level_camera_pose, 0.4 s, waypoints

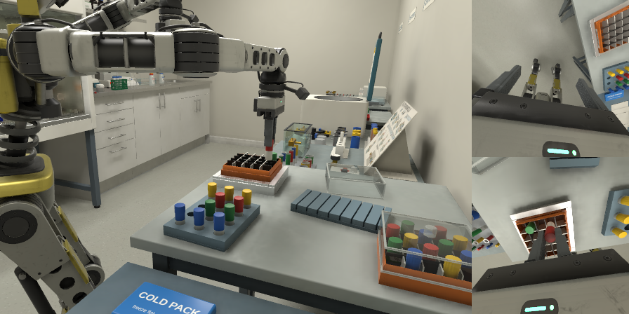R 97 205 866, 0 100 0, -35 0 -94, 20. L -196 11 1060, 0 100 0, 51 0 -86, 110. Base. Camera 337, 1 28 96, 100 -3 0
R524551467500600500465500406020 L451503515500600500551500414110 B500500500

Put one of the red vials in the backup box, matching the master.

R524560467500600500465500406016
